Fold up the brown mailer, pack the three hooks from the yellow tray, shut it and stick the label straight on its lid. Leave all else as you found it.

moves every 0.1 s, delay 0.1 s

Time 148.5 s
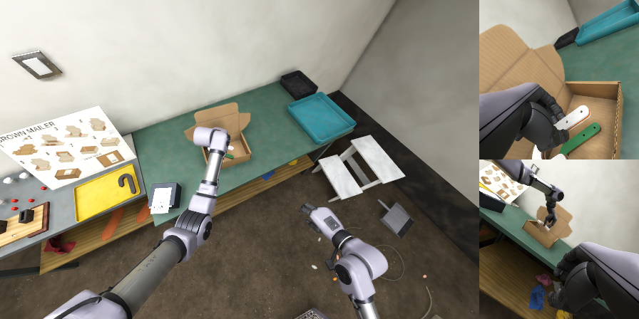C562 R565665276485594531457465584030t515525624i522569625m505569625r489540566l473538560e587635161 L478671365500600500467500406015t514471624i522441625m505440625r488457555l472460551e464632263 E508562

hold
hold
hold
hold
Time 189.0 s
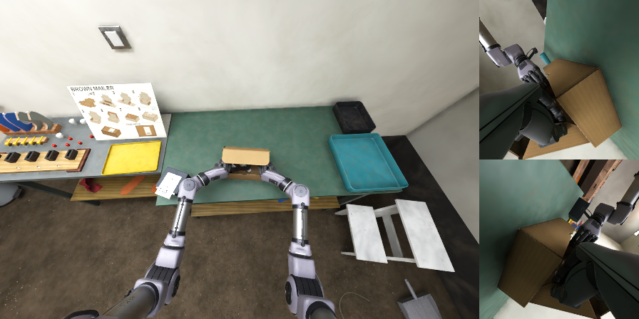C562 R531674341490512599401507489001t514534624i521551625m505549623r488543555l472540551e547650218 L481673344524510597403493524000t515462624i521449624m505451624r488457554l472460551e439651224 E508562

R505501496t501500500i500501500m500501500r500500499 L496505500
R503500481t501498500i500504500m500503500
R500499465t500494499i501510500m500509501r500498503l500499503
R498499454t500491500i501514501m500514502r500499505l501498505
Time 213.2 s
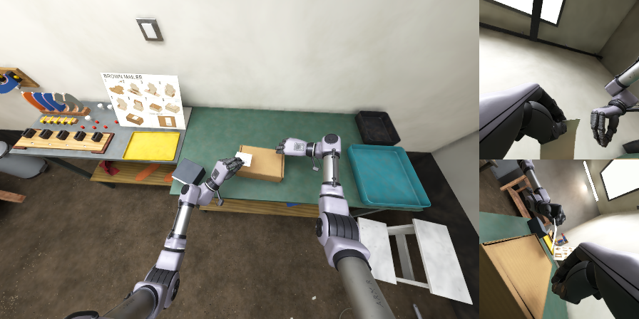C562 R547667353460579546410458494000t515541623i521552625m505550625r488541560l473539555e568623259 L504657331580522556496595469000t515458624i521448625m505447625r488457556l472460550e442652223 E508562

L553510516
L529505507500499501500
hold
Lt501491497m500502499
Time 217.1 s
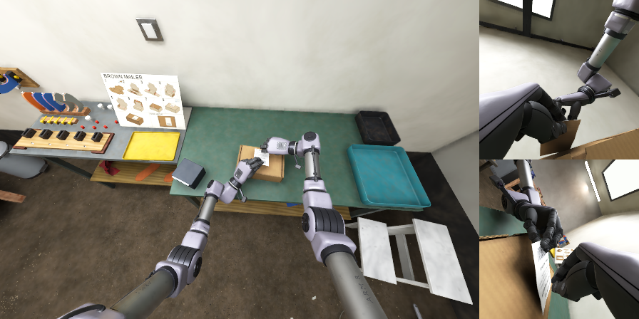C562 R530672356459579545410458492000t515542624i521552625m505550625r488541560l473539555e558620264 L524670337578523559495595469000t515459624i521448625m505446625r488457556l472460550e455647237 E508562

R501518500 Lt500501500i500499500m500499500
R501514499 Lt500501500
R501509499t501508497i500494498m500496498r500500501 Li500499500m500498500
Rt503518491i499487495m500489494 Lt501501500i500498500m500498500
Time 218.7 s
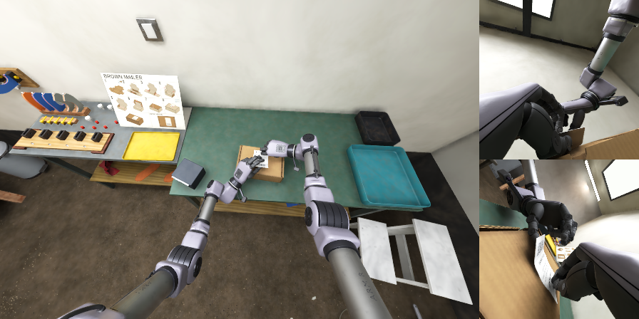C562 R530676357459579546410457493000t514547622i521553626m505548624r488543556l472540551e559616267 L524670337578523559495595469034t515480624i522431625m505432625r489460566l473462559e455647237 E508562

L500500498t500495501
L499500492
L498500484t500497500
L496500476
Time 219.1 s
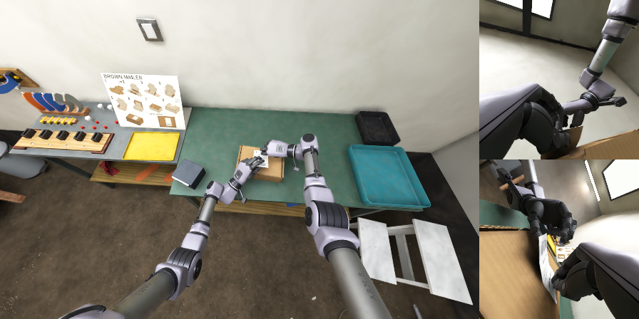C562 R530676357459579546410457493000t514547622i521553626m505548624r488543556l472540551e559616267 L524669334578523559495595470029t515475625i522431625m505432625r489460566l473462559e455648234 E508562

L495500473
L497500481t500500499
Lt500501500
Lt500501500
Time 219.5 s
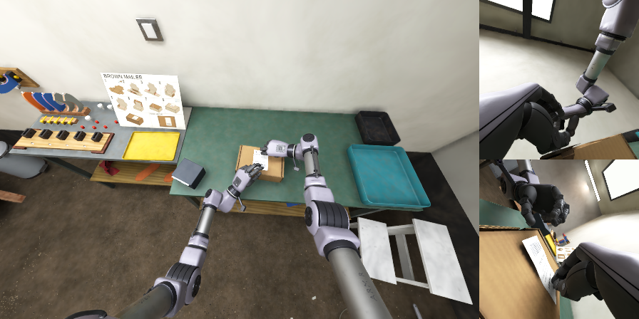C562 R530676357459579546410457493000t514547622i521553626m505548624r488543556l472540551e559616267 L523669327577523559495595469028t515474624i522431625m505432625r489460566l473462559e455650225 E508562

hold
L499500499
hold
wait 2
R499499498 L480489498
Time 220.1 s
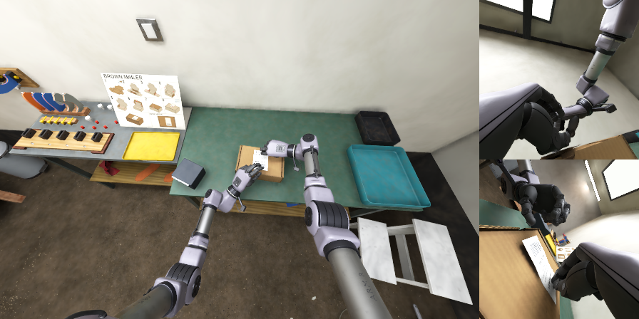C562 R530676357459579546410457493000t514547622i521553626m505548624r488543556l472540551e559616267 L523669327578523559495595469029t515475624i522431625m505432625r489460566l473462559e455650225 E508562

R499492495 L460477496
R496491484 L451472494
R495496472 L455473495
R498505473 L469480497
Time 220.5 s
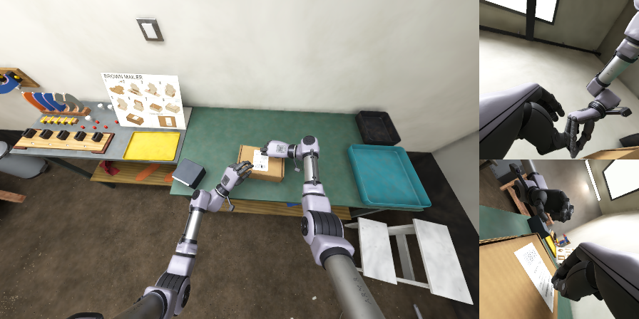C562 R529674351460579546410458493000t514547622i521552626m505548624r488543556l472540551e557628256 L505659326578523559495595469029t515475624i522431625m505432625r489460566l473462559e444652217 E508562

R499513486 L487491498
R501513498
R501507502
R500500500t504524488i499482492m500488493r500501499l500501498
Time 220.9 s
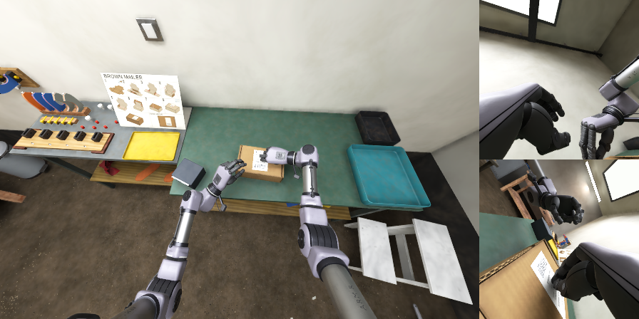C562 R529677347459579546410457493000t514547622i521553626m505548624r488543556l472540551e557631253 L502657325578523559495595469029t515475624i522431625m505432625r489460566l473462559e441652216 E508562

R500492498t503515493i499487495m500493496r500501498
R498489486t501507497i499492497m500497499r500501498
R496493470t500498500i500498499m500501501l500501499
R495506468r500499502l500499502
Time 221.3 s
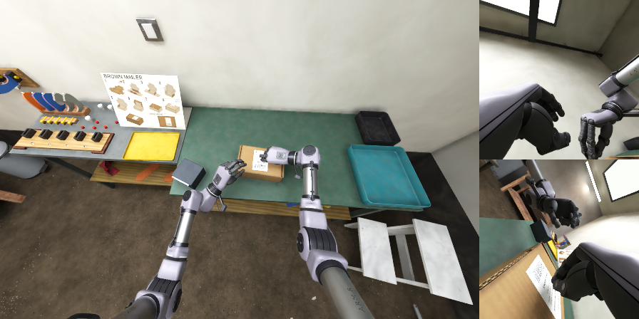C562 R529674344460579546409458493000t514545623i521553626m505550625r488544554l472541549e556634250 L502657325578523559495595470029t515475624i522431625m505432625r489460566l473462559e441652215 E508562

R496516482t500499499m500501500r500499504l500498503
R499513497r500498505l501498504
R500506502t500501499r500499504
Rt502513495i499489496m500492496l500499502
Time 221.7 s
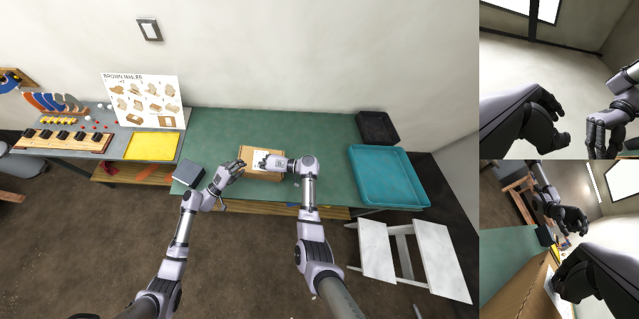C562 R528677338459579546410458493000t514545621i521554626m505551625r488542558l472539553e554639242 L502657325578523559495595470029t515475624i522431625m505432625r489460566l473462559e441652216 E508562

R500505499t504524488i499483492m500486492
Rt505528485i498480491m500485491r500500498l500500499
Rm500486491r500501497l500501498
Rm500486491
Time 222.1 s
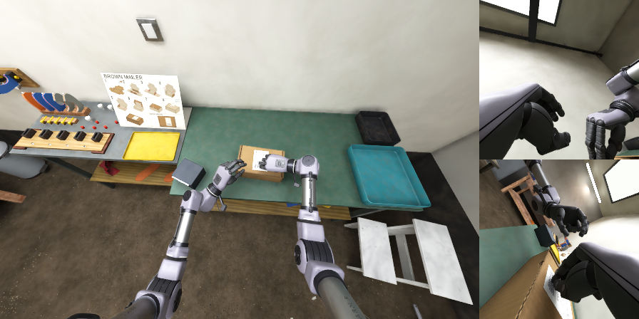C562 R527677338459579546410457493000t515548621i521553626m505549624r488542559l473539553e555639242 L502657325578523559495595469029t515475624i522431625m505432625r489460566l473462559e441652216 E508562

Rt505526486r500501498l500501498
hold
R500499499t504519490i499485493m500491494r500500501l500500501
R501491499t501497499i500504500m500508500r500498505l500499504
R514482498t500475502i502517500m500518501r500497507l501498506
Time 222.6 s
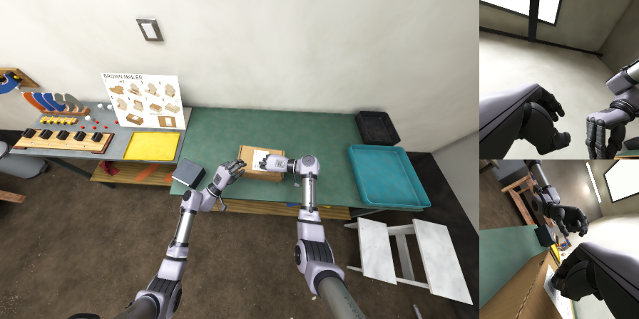C562 R528676337459579546410458493000t515548621i521554626m505551624r488542558l472540553e555640242 L502657325578523559495595469029t515475624i522431625m505432625r489460566l473462559e441652216 E508562

R534478497t500472503i502521500m500523502r500499505l500499505
R548478496t499474503m500519502r500499505l500499504
R552477495r500500504l500499503
R551477495t500495500m500504500
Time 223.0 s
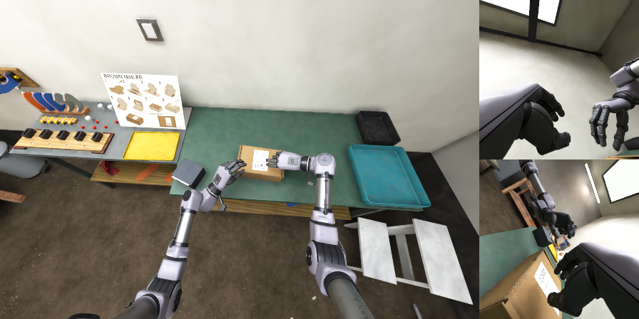C562 R542668336460579546409458493037t515521624i523574626m505573626r489540564l473538558e563639241 L502657325578523559495595469029t515475624i522431625m505432625r489460566l473462559e441652216 E508562

R549478495m500501499r500500501
R537484496
R516493499t500501500i500499499m500499499
R501500500
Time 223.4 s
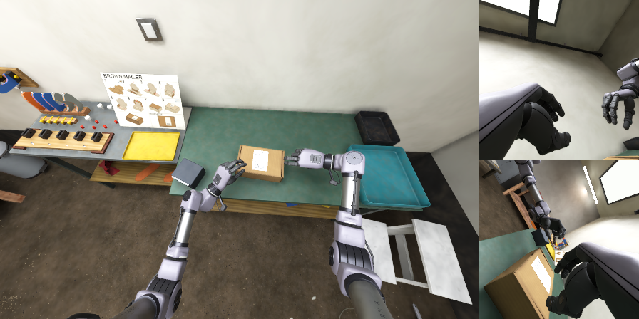C562 R559660334460579546410458493042t515519624i523575626m505575625r489540566l473537559e579635240 L502657325578523559495595469029t515475624i522431625m505432625r489460566l473462559e441652216 E508562

hold
hold
hold
hold
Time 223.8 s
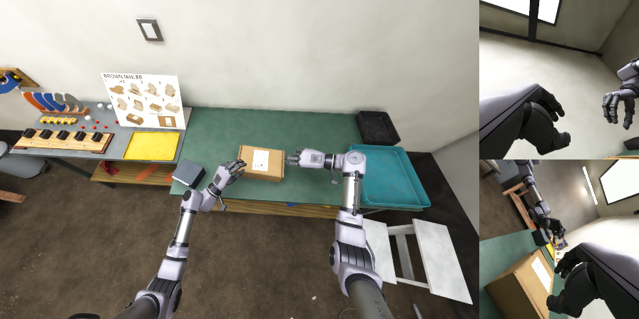C562 R559660334460579546410458493040t515520624i523574625m505574625r489540566l473537559e579635240 L502657325578523559495595469029t515475624i522431625m505432625r489460566l473462559e441652216 E508562

hold
R500500500
hold
hold
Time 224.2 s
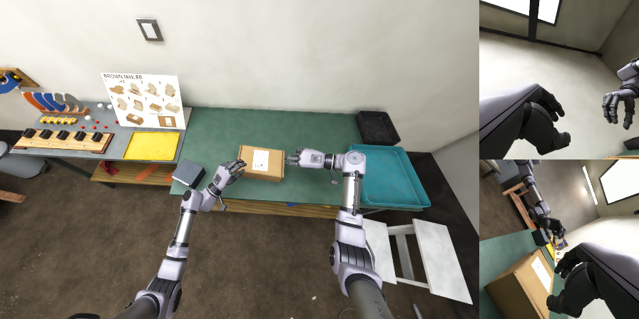C562 R559660334460579546410458493040t515520624i523574625m505574625r489540566l473537559e579635240 L502657325578523559495595469029t515475624i522431625m505432625r489460566l473462559e441652216 E508562

hold
hold
hold
hold
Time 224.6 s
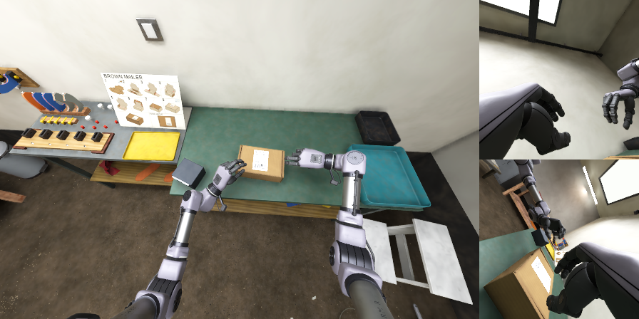C562 R559660334460579546410458493040t515520624i523574625m505574625r489540566l473537559e579635240 L502657325578523559495595469029t515475624i522431625m505432625r489460566l473462559e441652216 E508562

done
